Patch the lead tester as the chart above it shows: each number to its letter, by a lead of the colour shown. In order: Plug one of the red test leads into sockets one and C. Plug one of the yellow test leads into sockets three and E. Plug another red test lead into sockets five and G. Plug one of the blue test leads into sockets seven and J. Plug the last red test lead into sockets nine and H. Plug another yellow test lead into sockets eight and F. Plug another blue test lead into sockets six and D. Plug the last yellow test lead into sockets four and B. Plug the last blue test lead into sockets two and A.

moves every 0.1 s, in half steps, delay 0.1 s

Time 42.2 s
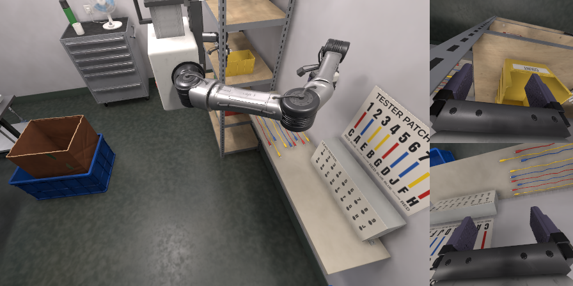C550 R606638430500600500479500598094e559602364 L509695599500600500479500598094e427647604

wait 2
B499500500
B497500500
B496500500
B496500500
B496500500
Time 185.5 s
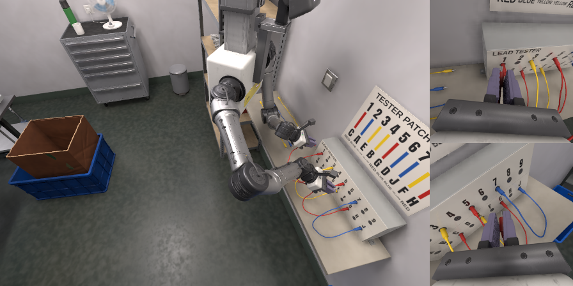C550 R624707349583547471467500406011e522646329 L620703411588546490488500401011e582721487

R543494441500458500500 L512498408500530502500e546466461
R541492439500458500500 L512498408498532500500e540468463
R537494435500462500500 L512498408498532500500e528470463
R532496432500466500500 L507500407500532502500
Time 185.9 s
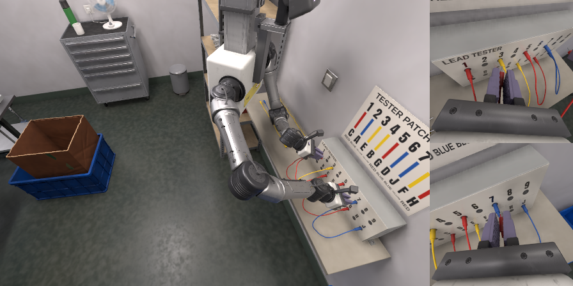C550 R634706336588547499499500400011e522644329 L622703391584546471467500405011e591715478

R534502428500470500500 L507500407500530502500
R536514429500476500500 L510498408500530500500
R537538453500486500500 L510498412500528500500
R538556480 L507498421498524500500
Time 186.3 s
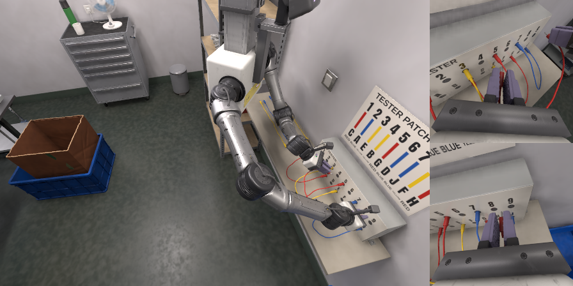C550 R642707321586547519522500402011e530651332 L624703370575547454448501415011e595707469

R528552495 L506498443498516502500
R516534502500502500500 L506500465500510502500e514476482
R506516501 L504500483e513484492
Le506494499
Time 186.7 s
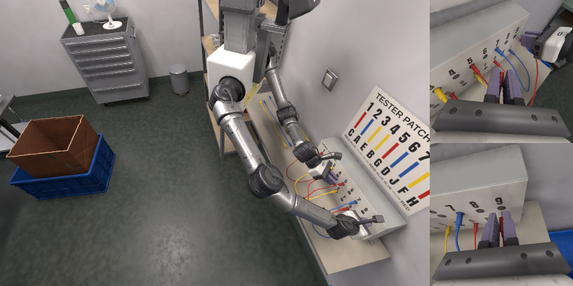C550 R648717318586547521524500403011e540661338 L625702357569547445437500422011e597700462

L500500500
hold
hold
R506502503
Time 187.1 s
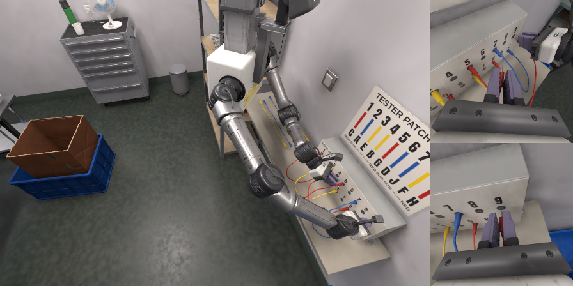C550 R648717318586547520523500403011e540661338 L625702357568547444437500423011e598699462

R511502505
R513502505502502500500
R510500503
R512500503500500500500
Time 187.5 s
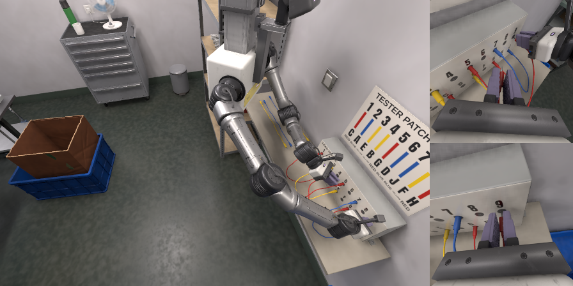C550 R650718319586547520523501403011e542662339 L625702357568547444437500422011e598699462

R517498504
R519498506
R517498508
hold
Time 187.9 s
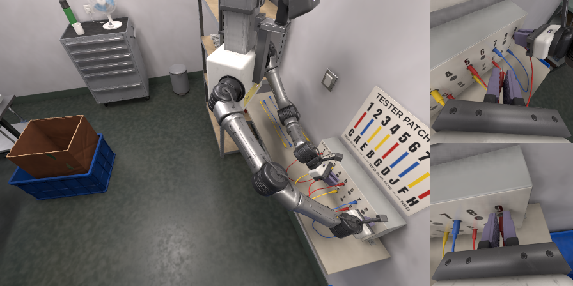C550 R652718319586547520523500403011e544662340 L625702357568547444437500423011e598699462

hold
hold
R504500502500500500500
hold
R504500502
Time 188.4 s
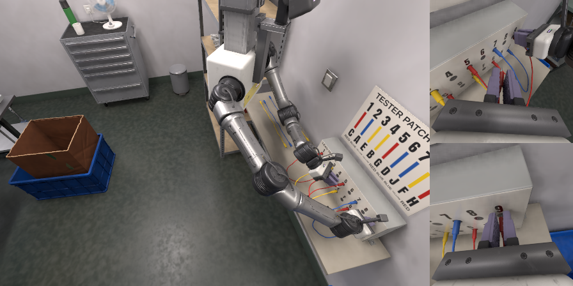C550 R652717319586548520522500403011e545661340 L625702357568547444437500422011e598699462

hold
R502500500
hold
hold
hold
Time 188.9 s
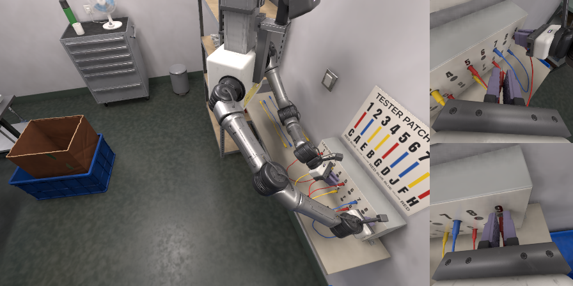C550 R652717319586548520522500403011e544662340 L625702357568547444437500422011e598699462

R500500500
hold
hold
hold
R500500500500500500510
R500500500500500500507
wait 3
R496500498
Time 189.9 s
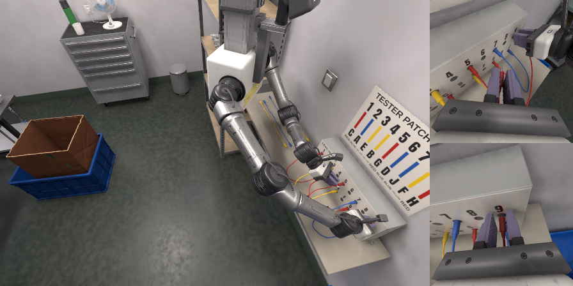C550 R652717319586548520522500403019e544662340 L625702357568547444437500422011e598699462

R490500499500502498482
hold
R496500500
hold
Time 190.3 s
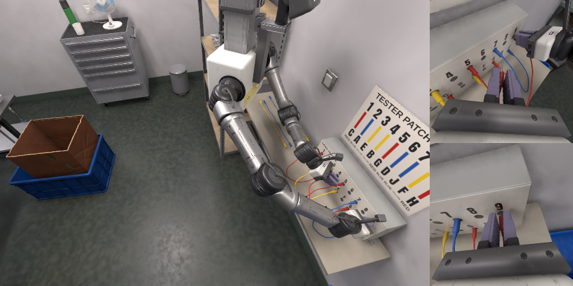C550 R651717319586547519521500402011e542662339 L625702357568547444437500423011e598699462

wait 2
R502498504
R509498507
R517496510
R524494513
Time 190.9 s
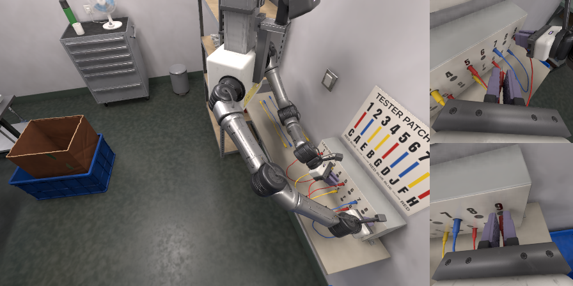C550 R651717319586547519521500402011e543661339 L625702357568547444437500423011e598699462

R524494513
R519494512
R513496509
R509496505
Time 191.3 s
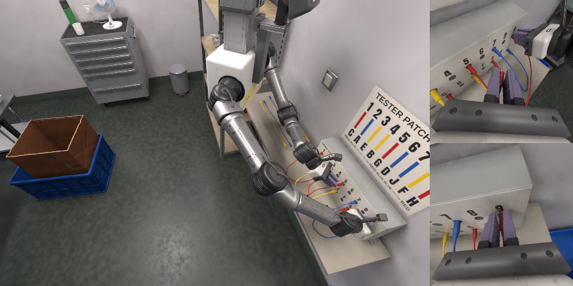C550 R652717319586548518521500402011e544661340 L624703356568547444437500423011e598699462

hold
R509498507
hold
R509496507502500498500
hold
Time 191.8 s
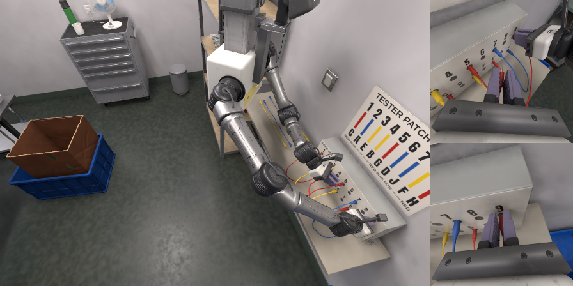C550 R652717319586548518521500402011e544661340 L625702357568547444437500422011e598699462

hold
R502500502500500500500
hold
hold
hold
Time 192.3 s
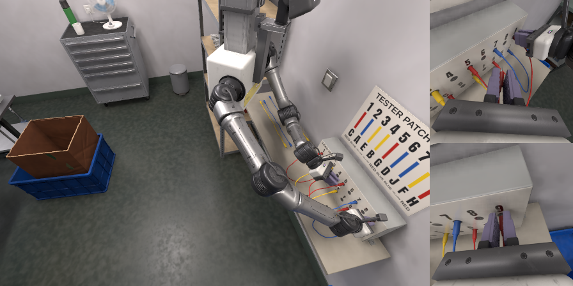C550 R652717319586548518520500402011e543661339 L625702357568547444437500422011e598699462

R502500502500500500510
R502500502500500500507
hold
hold
hold
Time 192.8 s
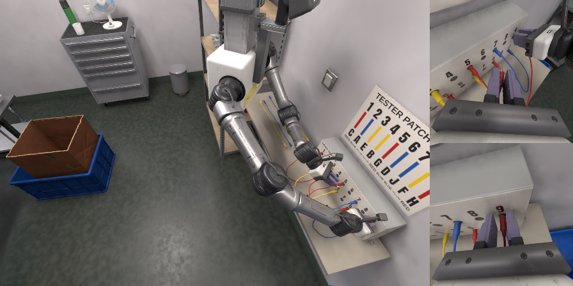C550 R652717320586548518521500402021e543661339 L625702357568547444437500422011e598699462

R496500496
R489502495502498498482
hold
R494504499
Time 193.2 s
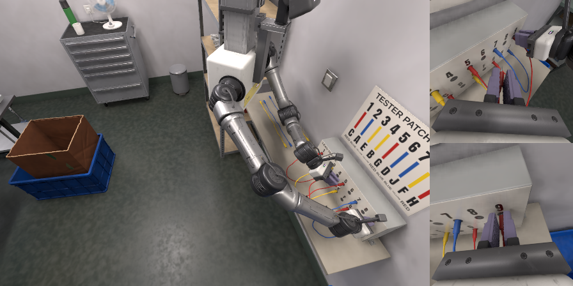C550 R651717319586547519521501402011e543662339 L626702357568547444437500422011e598699462

hold
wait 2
R498502502
R502500504
R511498509
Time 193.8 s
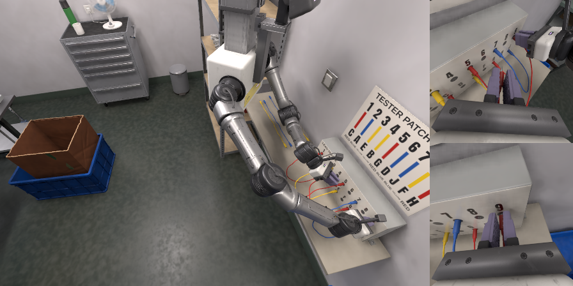C550 R651717319587546519521500402011e542662339 L626702357568547444437500422011e598699462

R519496512
R519496512
hold
R509498507
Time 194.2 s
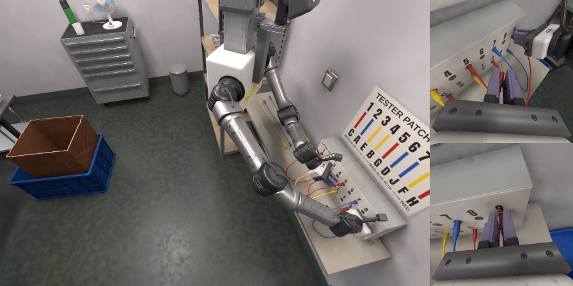C550 R652717319586548518521500402011e544661340 L625702356568547444437500423011e598699462

R502498504
hold
R503500506
hold
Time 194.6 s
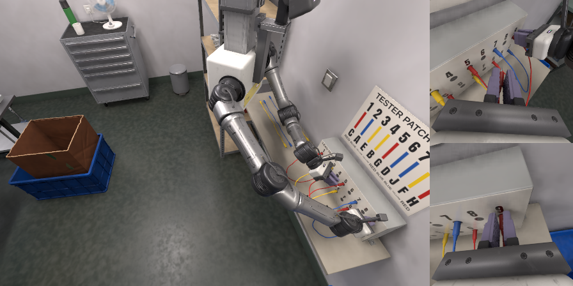C550 R652717319586548518521500402011e544661340 L625702357568547444437500422011e598699462

hold
R500500502500500500500
hold
hold
hold
R500500500500500500500
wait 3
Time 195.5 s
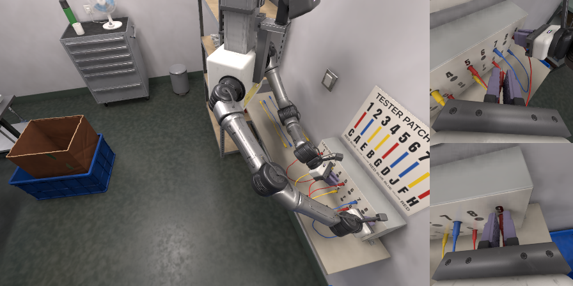C550 R652717319586547518521500402011e543662340 L625702357568547444437500422011e598699462

R500500500500500500510
hold
hold
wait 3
R496498500
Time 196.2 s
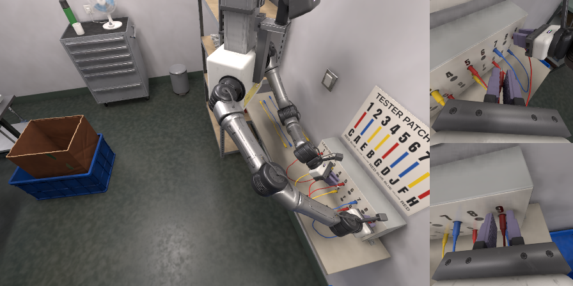C550 R652717319586547518521500402021e543662340 L625702357568547444437500422011e598699462

R486488500502500498500
R473476497502502498500
R455462491500510500500
R442452489500524500500
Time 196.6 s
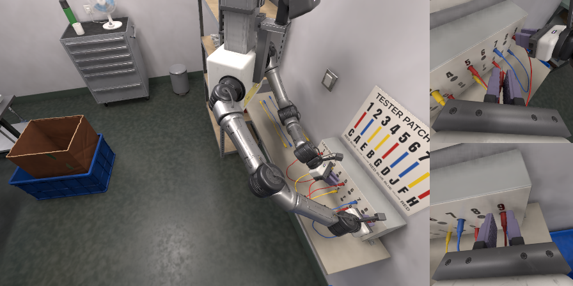C550 R649715319587546518520500402021e539660337 L625702357568547444437500423011e598699462

R446456486500544500500
R454468487500560500500
R454474485500566500500
R444476482502566500500e483444492
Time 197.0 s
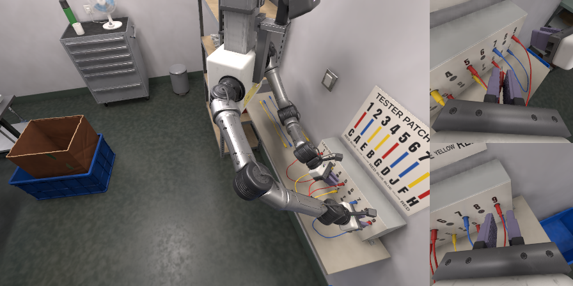C550 R638706317588546490489500401021e526645330 L625702357568547444437500423011e598699462

R428476486500568502500e475464493
R421478497500562502500e467482492
R437480509500546502500e469502495
R457488513500530502500
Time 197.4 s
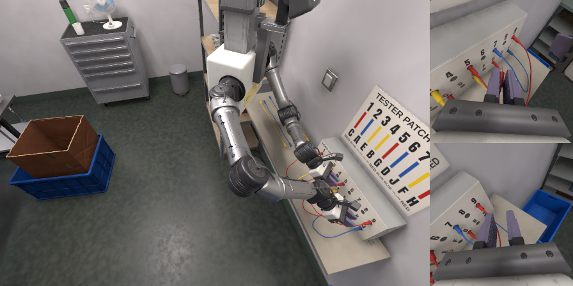C550 R623700314573546450444501417021e519636328 L625702357568547444437500423011e598699462

R481494508
hold
R502498500
R502500502500500500500
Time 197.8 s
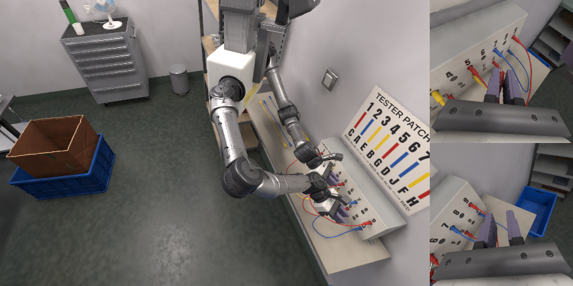C550 R617698316566547441433500426021e517637328 L625702357568547444437500422011e598699462

R500500500
R500500500
L502500502
B500500499
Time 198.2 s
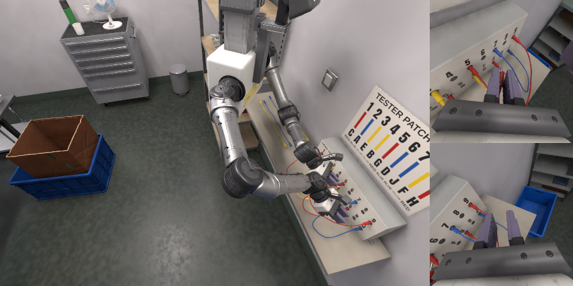C550 R617698316566547441433500426021e517637328 L625702357568547444437500423011e598699462

L504500504500498500500 B499500498
L507500505 B499500497
L509500507 B500499496
L511500507500498500500 B499499495
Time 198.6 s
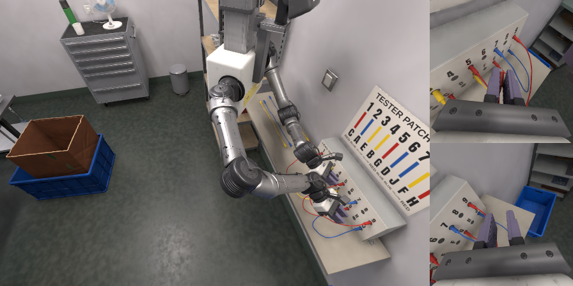C550 R615698316565547441433500426021e516637328 L625702357568547444437500422011e598699462

L513498507 B498499495
L511502511500498500500 B499498494
L515500510 B499498493
L519498510500496500500 B498499492
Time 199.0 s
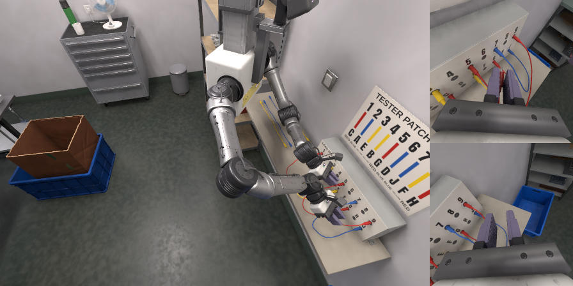C550 R612698314564547440431500427021e513637328 L625703357568547444437500423011e598700462

L520500514500496500500 B498499491
L520502516500496500500 B498498491
L524500515500496500500 B498498490
L524498515500494500500 B498498489
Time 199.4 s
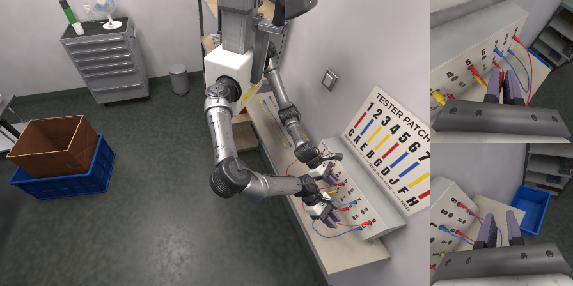C550 R606698312563547438429500429021e508637328 L626702357568547444437500422011e599700462

L524500519 B498498488
L527500521500496500500 B498497488
L531500521500494500500 B498497487
L531500521500494498500 B497497486
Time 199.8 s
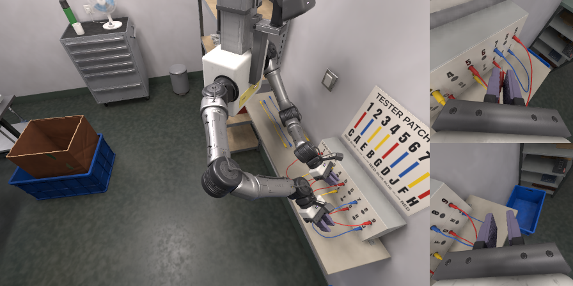C550 R599698308560547436427500432021e501637328 L626702357568547444437500423011e600701462

L533500524500494498500 B497497485
L533502526500494500500 B497497485
L535500524500494500500 B497497484
L535500526500492500500 B497496484
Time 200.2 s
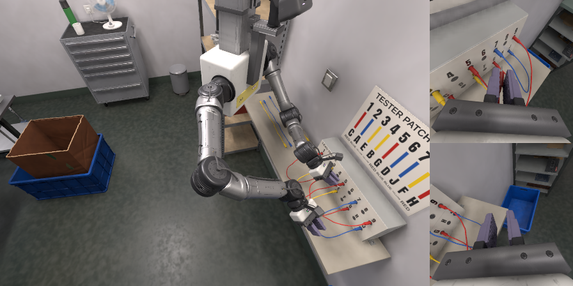C550 R589698304557547433424500435021e493637329 L626702357569547444437500422011e601703461

L537500528500492500500 B497496483
L540500530500494500500 B496496482
L540500532500492500500 B496496481
L540500534500492500500 B497495481
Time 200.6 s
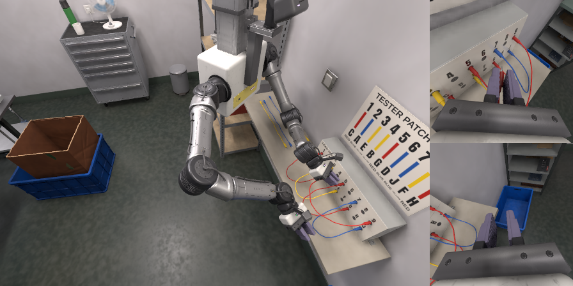C550 R578698301554547430420500439021e483637330 L626702357569547444437500422011e602704461

L542500531500492500500e515510522 B497495481
L546500531500492500500e515510524 B496495480
L545502537500492500500 B496495480
L547500537500492500500 B497495479
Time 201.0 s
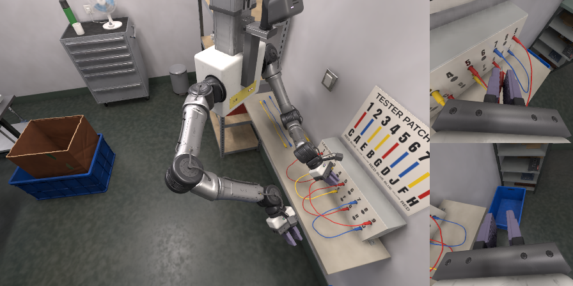C550 R565698297549547427417500444021e472637332 L626702357569547444437500422011e602705460

L548498535500490500500 B497494478
L549500537500490500500 B496494478
L547502541500492500500 B496494478
L549502543500492500500 B497494478
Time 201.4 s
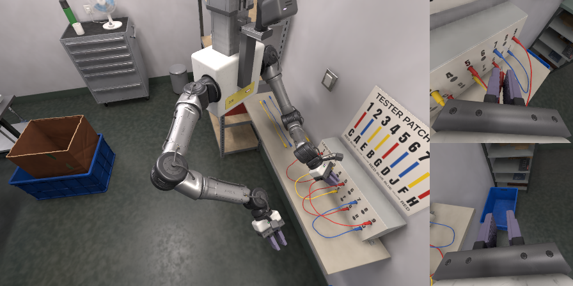C550 R550698293544547424413500450021e460637335 L625702357569547444437500422011e604707459

L553498538500490500500 B496494477
L553498538500490500500 B496494477
L549502545500490500500 B497493476
L551500544500490500500 B497493476
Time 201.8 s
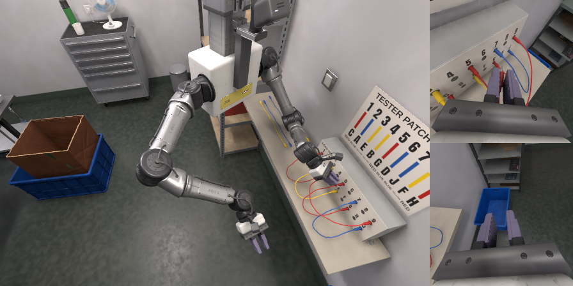C550 R534698290539547421410500456021e447637338 L625703357569547444437500422011e605707459

L555498542500490500500e518506534 B497493476
L553502544502490500500 B497493476
L553502544500490500500 B496493475
L556500546500490500500 B497492475
